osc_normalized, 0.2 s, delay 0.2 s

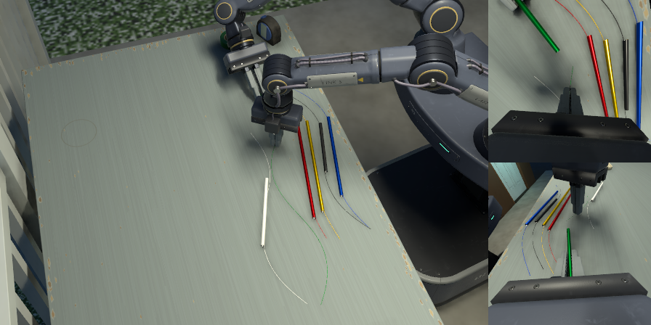R 550 -256 24, 3 84 -54, 100 -4 0, 8. L 587 -100 25, 0 1 -100, -71 71 0, 1. Camera 1057 714 1196, -25 -54 -80, -90 44 -2

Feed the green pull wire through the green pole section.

[-0.074, 0.052, -0.002, 0.002, 0.000, -0.206, 0.90, 0.000, 0.000, 0.000, 0.000, 0.000, 0.000, 0.92]
